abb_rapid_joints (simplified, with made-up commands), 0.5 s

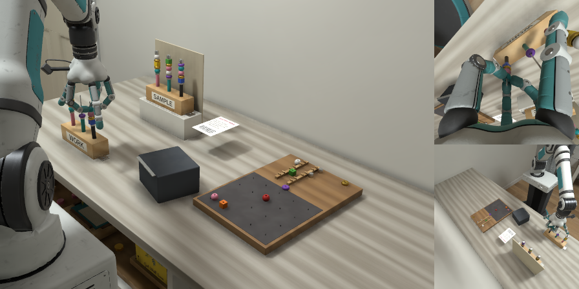R joints -49 36 83 0 60 49, 463 464 128, 0 0 -100, 100 0 0, 11, tips 0 -13 131, 98 -32 141, 8 11 132, -8 11 131, -89 -29 145. Torso joints 615. Base. Camera -111 -565 622, 64 62 -46, 71 -70 3
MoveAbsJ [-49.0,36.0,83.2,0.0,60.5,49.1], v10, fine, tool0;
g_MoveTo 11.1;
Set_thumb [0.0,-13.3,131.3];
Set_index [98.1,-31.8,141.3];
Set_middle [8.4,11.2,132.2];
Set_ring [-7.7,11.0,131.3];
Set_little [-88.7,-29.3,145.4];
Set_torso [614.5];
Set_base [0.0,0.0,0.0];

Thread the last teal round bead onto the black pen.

g_MoveTo 14.2;
Set_thumb [0.0,-14.3,131.4];
Set_index [99.1,-31.8,141.3];
Set_middle [9.6,12.6,132.4];
Set_ring [-9.1,12.6,131.7];
Set_little [-88.6,-29.4,145.4];
Set_base [0.0,0.1,0.0];
